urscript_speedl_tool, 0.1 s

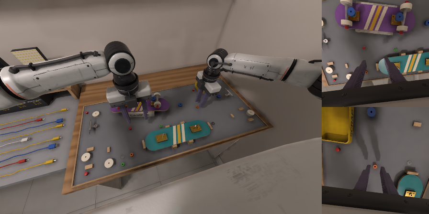R 215 494 421, 0 100 0, 28 1 -96, 31. L -97 404 261, 0 100 0, 96 0 28, 58. Base. Camera 1349, 0 79 62, 100 0 0

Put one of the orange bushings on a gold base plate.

speedl(in_tool([-0.001, -0.007, 0.080, 0.00, 0.00, 0.00]), a=5) # right
rq_move(192) # right
speedl(in_tool([0.000, 0.000, 0.000, 0.00, 0.00, 0.00]), a=5) # left
rq_move(139) # left
set_base([0.000, 0.000, 0.00])
